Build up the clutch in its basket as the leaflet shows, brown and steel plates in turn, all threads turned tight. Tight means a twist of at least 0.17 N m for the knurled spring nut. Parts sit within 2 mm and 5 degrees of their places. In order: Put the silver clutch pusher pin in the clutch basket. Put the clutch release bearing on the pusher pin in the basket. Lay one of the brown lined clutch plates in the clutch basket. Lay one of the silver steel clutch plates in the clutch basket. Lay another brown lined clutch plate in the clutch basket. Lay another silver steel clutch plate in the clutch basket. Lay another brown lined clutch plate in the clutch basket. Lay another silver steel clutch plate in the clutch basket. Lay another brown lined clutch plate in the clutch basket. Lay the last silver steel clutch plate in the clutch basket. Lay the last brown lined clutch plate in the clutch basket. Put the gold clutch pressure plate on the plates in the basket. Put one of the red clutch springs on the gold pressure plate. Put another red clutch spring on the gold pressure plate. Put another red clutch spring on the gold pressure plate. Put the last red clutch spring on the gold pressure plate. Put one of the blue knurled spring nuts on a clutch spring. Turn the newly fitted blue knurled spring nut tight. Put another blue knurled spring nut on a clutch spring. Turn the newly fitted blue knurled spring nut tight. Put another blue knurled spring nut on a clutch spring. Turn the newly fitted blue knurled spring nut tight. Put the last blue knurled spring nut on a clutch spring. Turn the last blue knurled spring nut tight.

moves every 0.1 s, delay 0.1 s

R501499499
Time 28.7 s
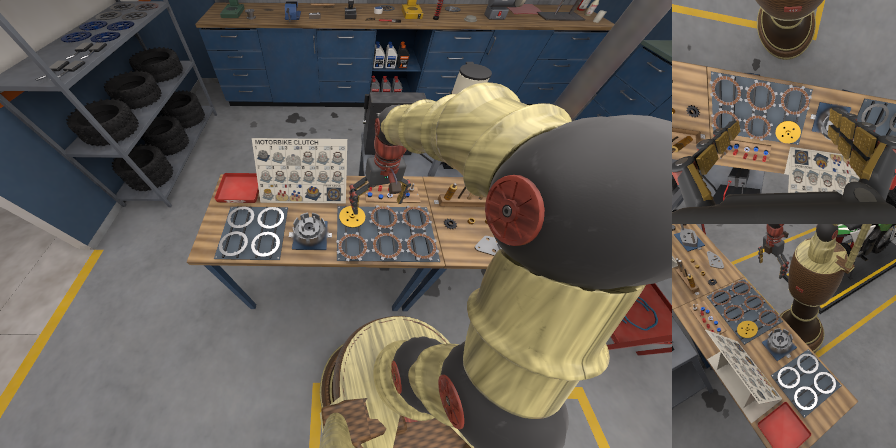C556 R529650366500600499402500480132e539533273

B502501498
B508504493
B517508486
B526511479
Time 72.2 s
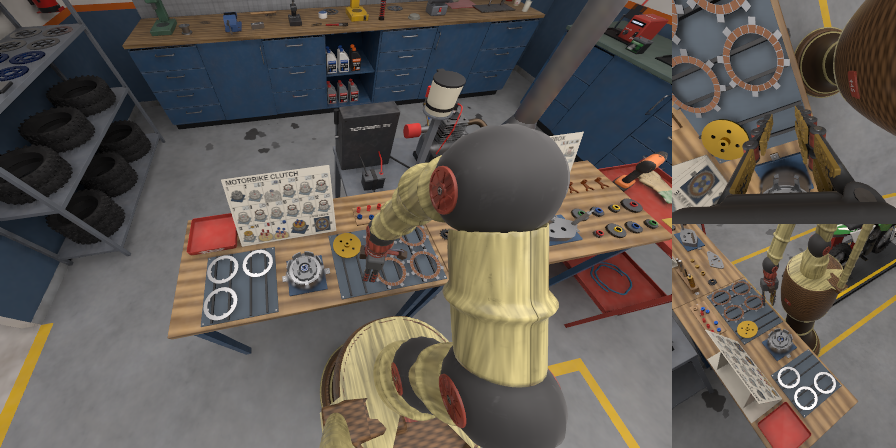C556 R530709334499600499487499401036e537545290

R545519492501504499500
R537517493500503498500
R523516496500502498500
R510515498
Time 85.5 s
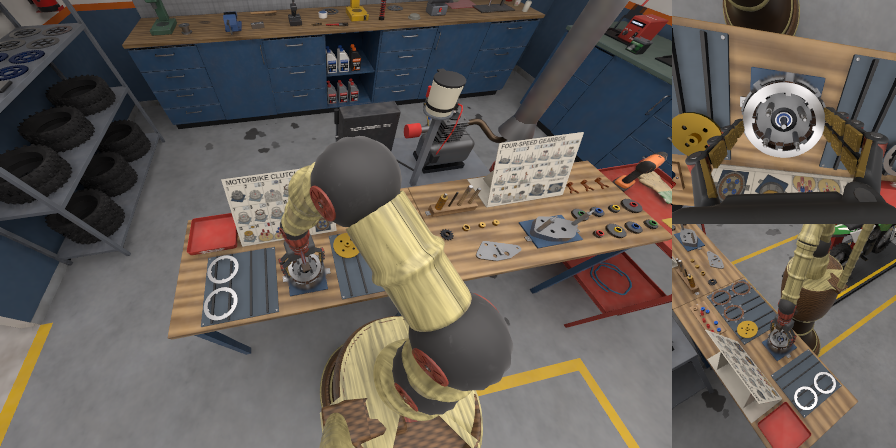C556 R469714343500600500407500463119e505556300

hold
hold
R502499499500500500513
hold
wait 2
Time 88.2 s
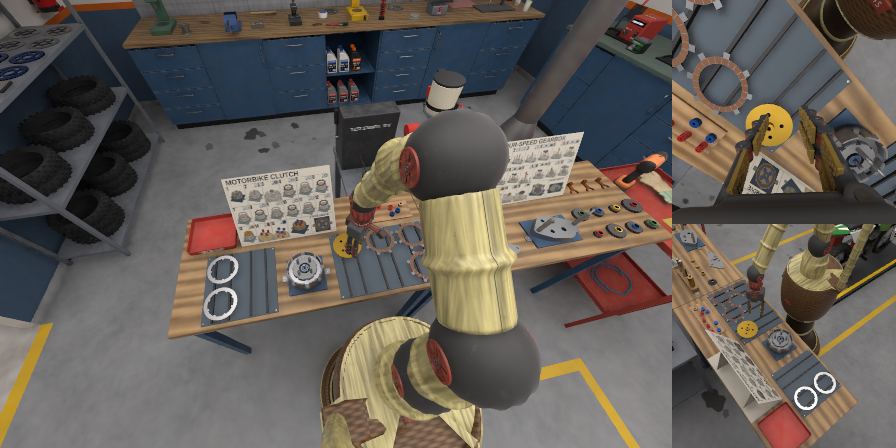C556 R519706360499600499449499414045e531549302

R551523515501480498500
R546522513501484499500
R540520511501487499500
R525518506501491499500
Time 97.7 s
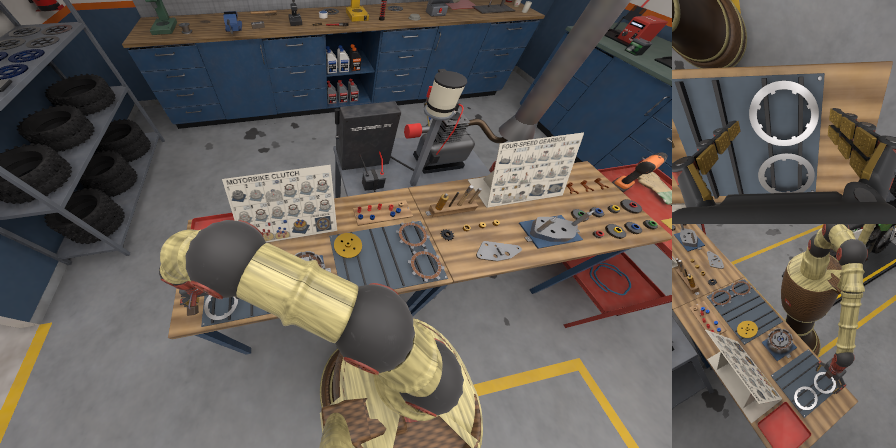C556 R392725315500600499402500480132e461581287

R501503499
R502509499
R502513499
R501513499
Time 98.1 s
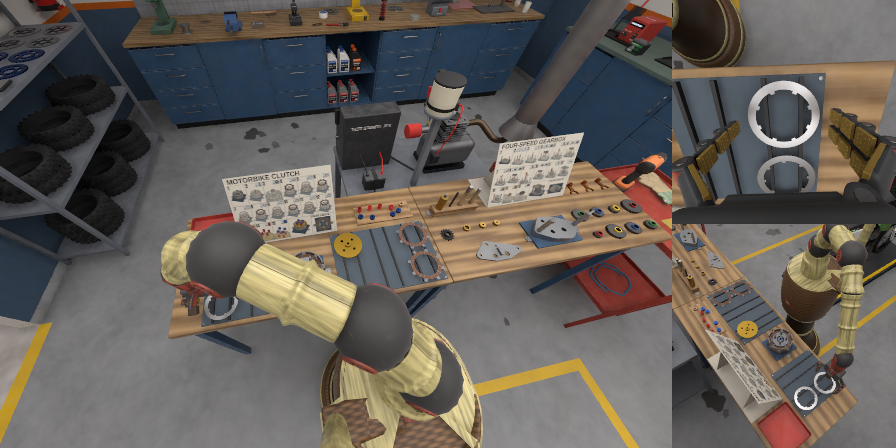C556 R392727315500600499402500480132e461582287

R501510499
R502507499
R502503499
hold
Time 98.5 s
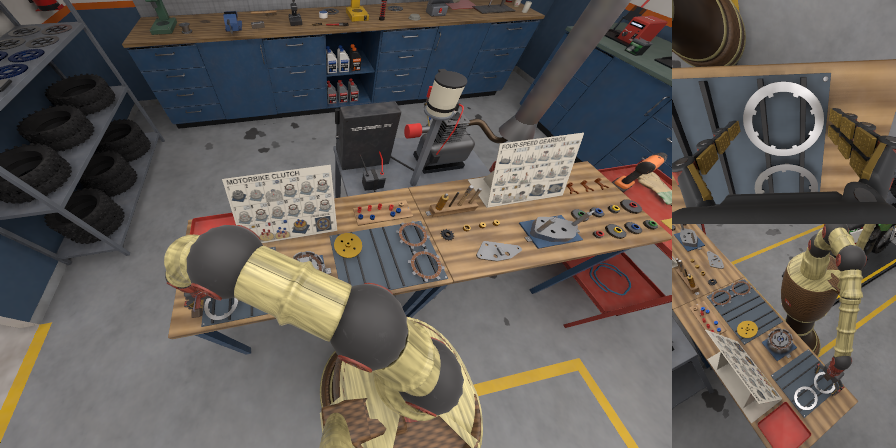C556 R392732315500600499402500480132e459585288

hold
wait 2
R501498500500500500485
hold
hold
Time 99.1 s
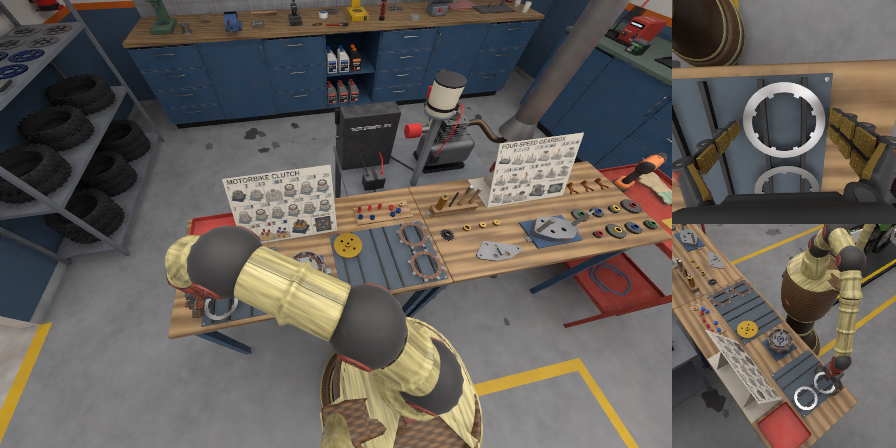C556 R392733315500600499402500480132e459586288

hold
hold
hold
hold
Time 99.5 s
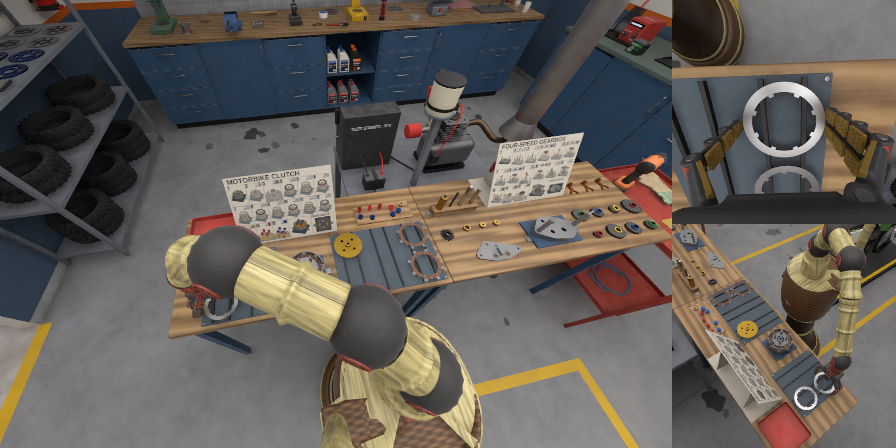C556 R392733315500600499402500480121e459586288

hold
R501493499
R501485499501500500495
R508474502501501501500
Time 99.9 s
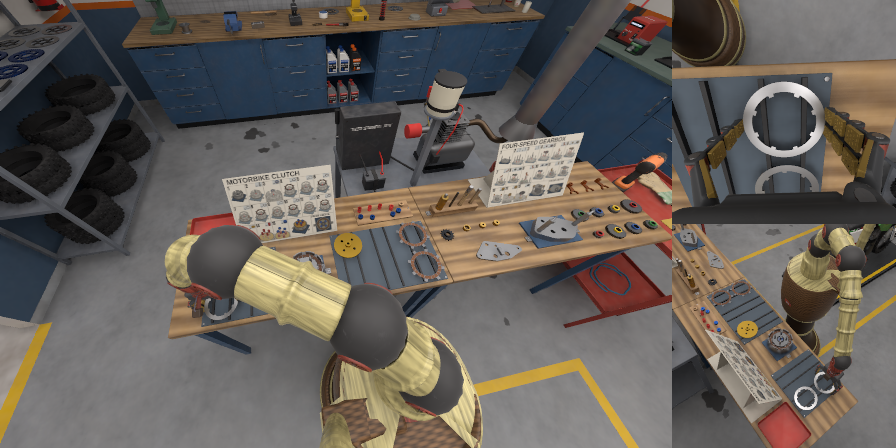C556 R392732315500600499402500480120e459585288

R521467506500502500500
R533465511499503500500
R542470515500505500500
R546475516500506499500
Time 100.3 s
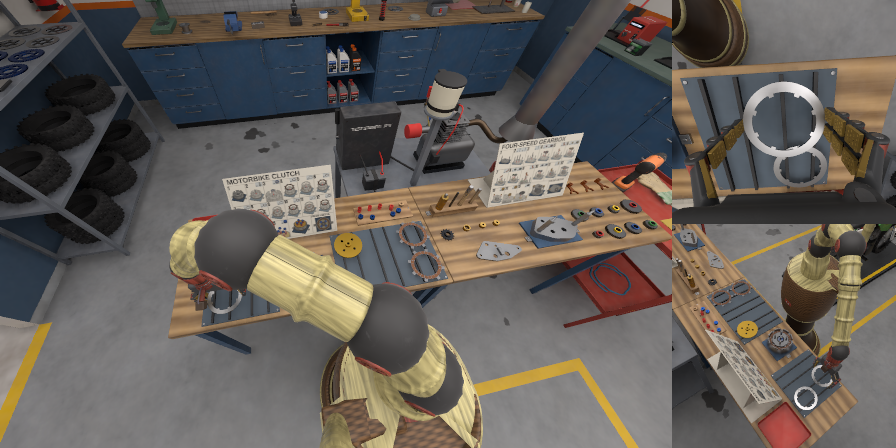C556 R401720318499600500401499483120e467575288

R548476516500507499500
R547475517500507499500
R547476517500507499500
R548477517500508498500
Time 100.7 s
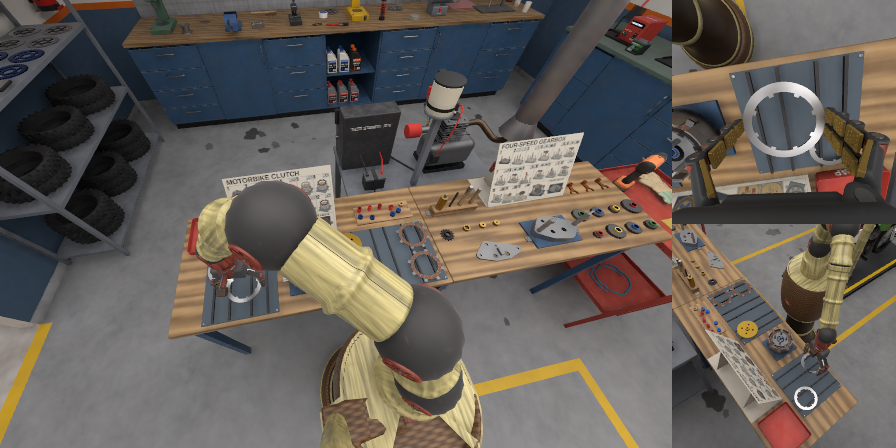C556 R420710325499600500400499493120e480563289

R549479517500508498500
R549481517500508499500
R550485518500507499500
R551489518500507499500
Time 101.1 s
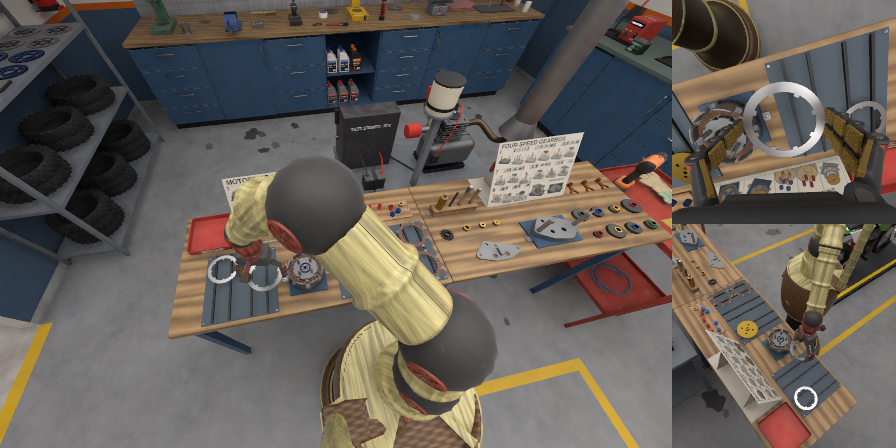C556 R439703332499600500400499504120e494555290

R552493518500507499500
R552498518500506499500
R551505518501505499500
R541515515501504499500
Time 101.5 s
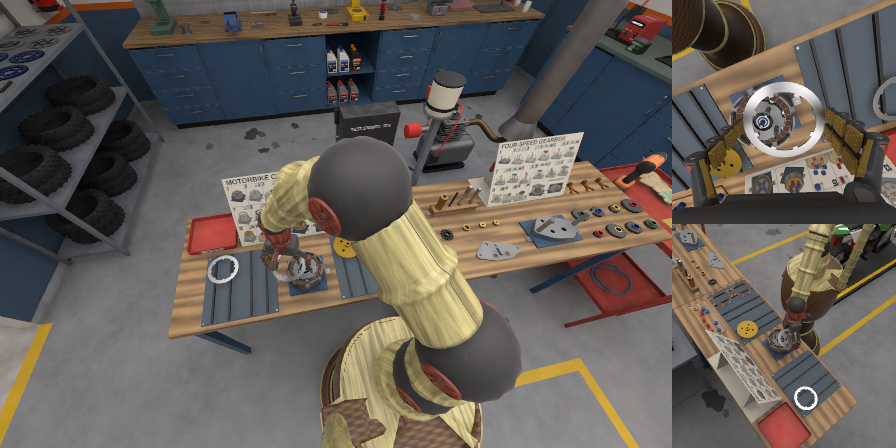C556 R460701340499600499401499513120e505550292

R527526509
R513529504
R504523501
R501513500
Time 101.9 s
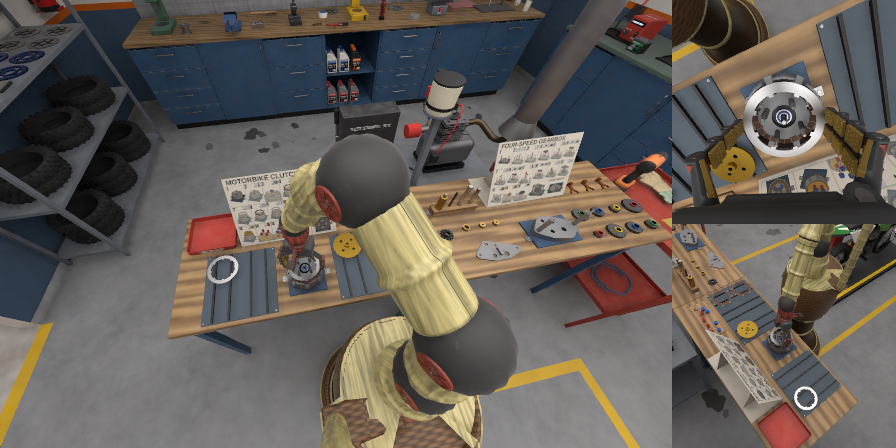C556 R469711343500600500401500516120e506554298

hold
R502499499500500500500
hold
hold
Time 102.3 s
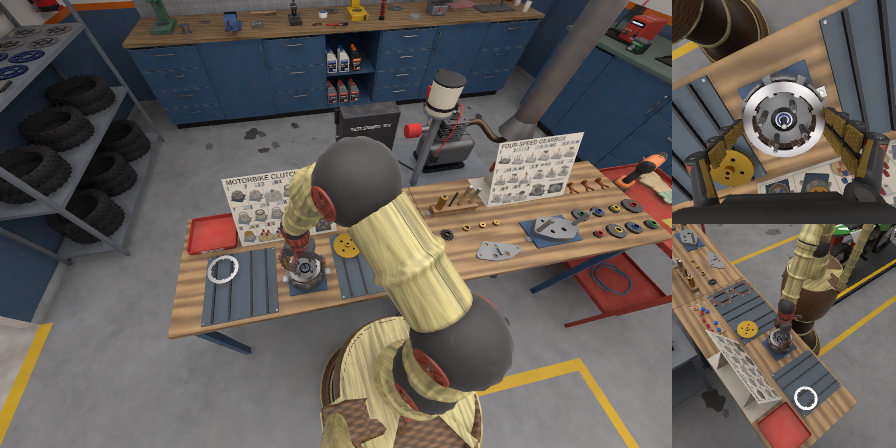C556 R469714343500600500401500516120e505556300

R501500500
R501502500
hold
hold
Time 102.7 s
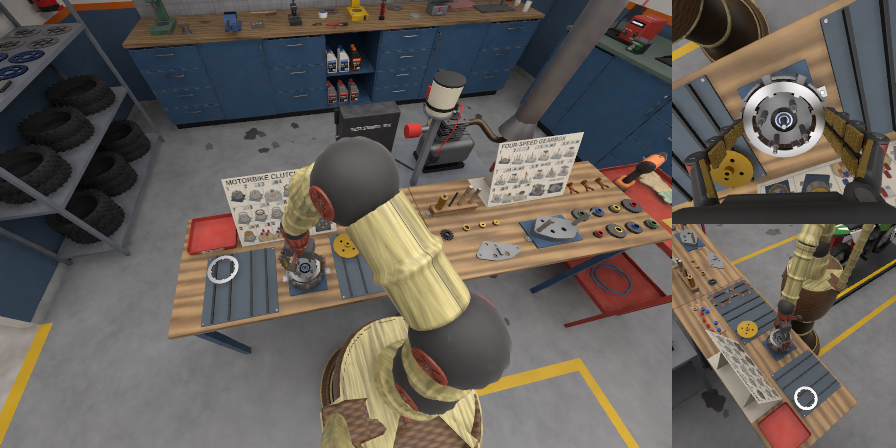C556 R469715343500600500401500516120e505556300

hold
hold
hold
R501498499500500500512
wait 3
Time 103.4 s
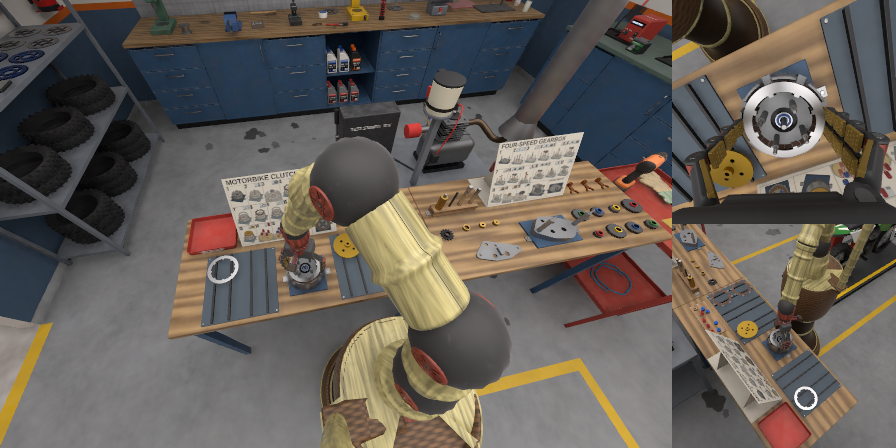C556 R469715343500600500401500516120e504556300

hold
hold
hold
hold
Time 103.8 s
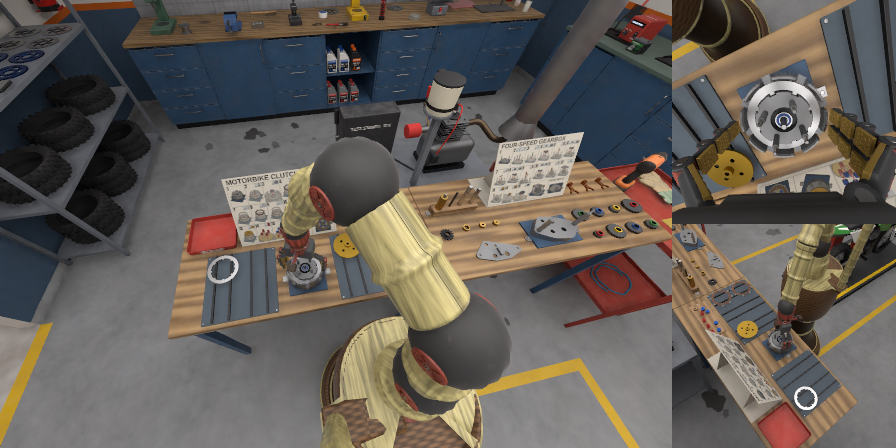C556 R469715343500600500401500516132e504556300

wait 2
R502488499500500500460
R503476499500500500460
R507461500500500501460
R515455500500500500500
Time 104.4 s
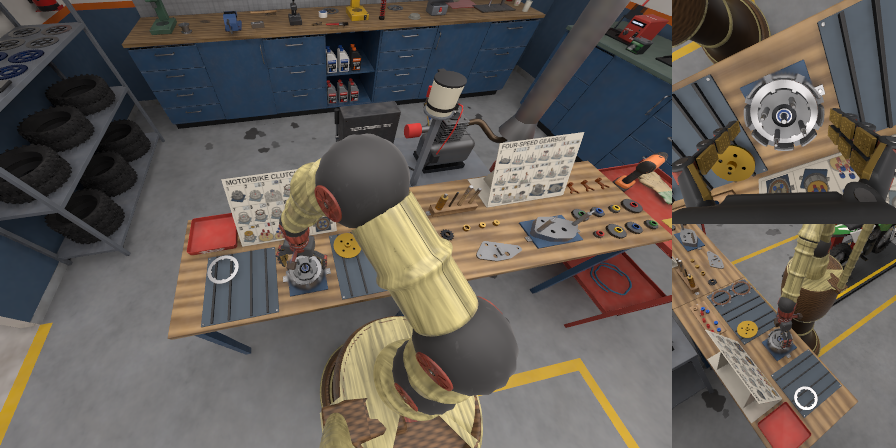C556 R470709343500600500401500516132e507554298

R532463503
R549479505
R559494507499501499500
R560499508500501499460
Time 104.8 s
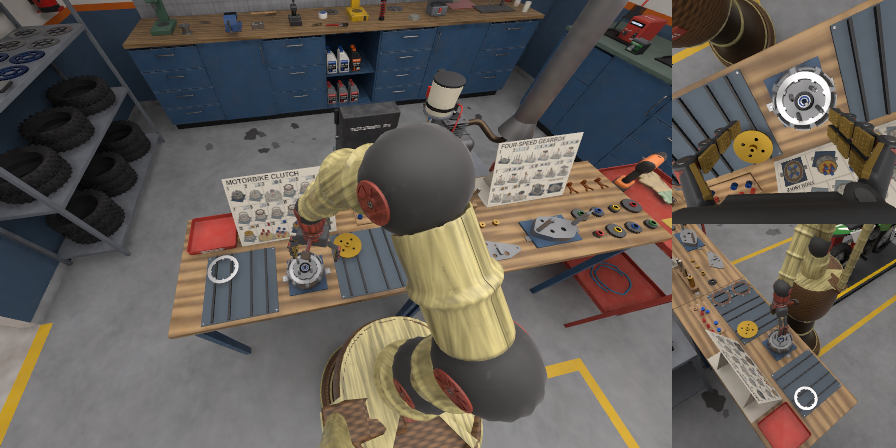C556 R483696346499600500401499516128e518545291

R560504506500501499460
R560507505500501499460
R560510505500501498460
R559511506501501498460
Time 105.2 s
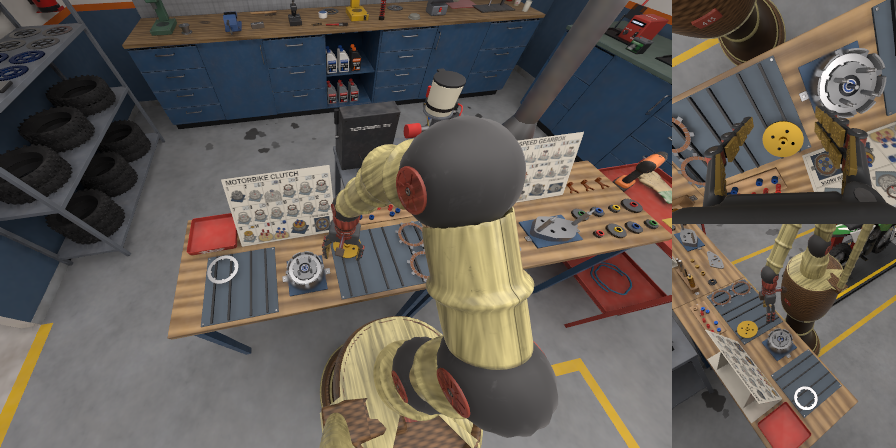C556 R507699348498600499402498517094e528544291

R559514506501501498460
R559515505500500498460
R559516506500500498465
R559515506501501499500
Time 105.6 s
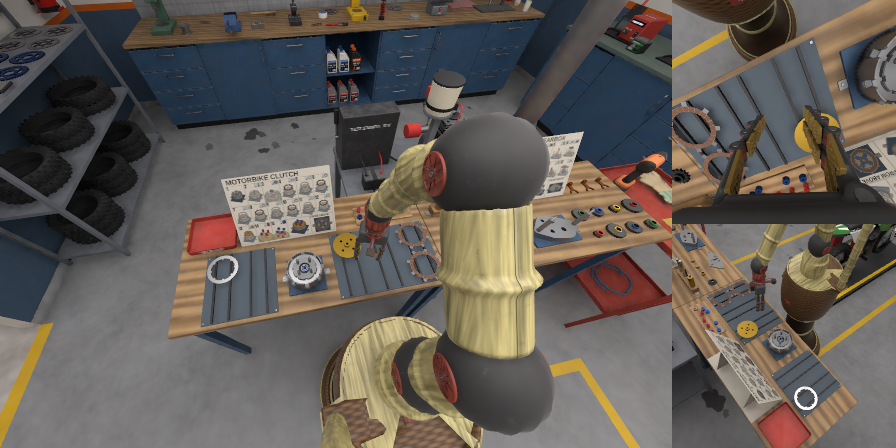C556 R530705351499600499402499518057e536546295

R559515505
R559515505500501498500
R558515506
R557516506
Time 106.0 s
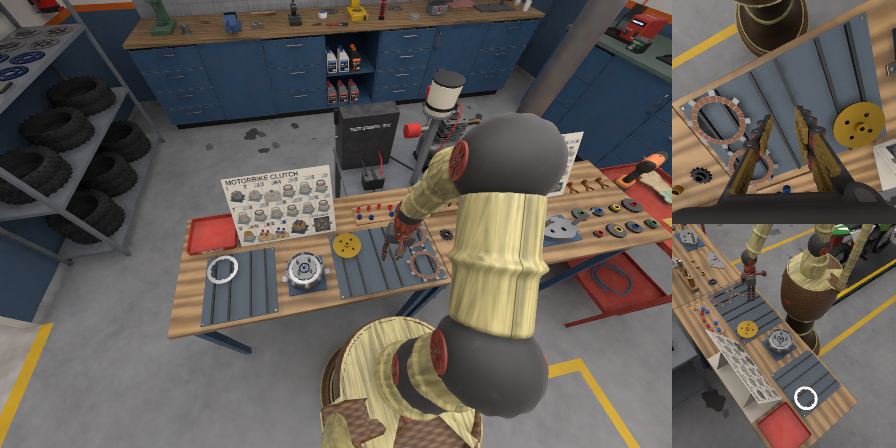C556 R553711354499600500402499519036e546550302

R552515505
R545514504
R528514501
R513514500
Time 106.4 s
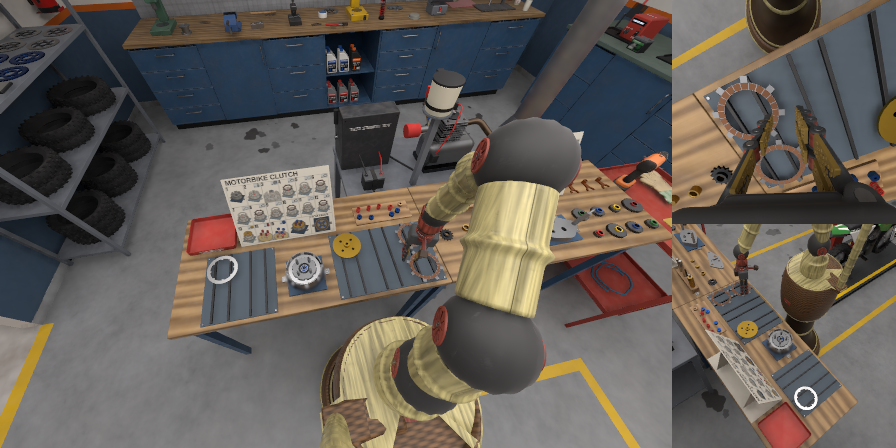C556 R573717356499600500402499520036e557555308

R502510499
R500503499501501499500
hold
R500498498
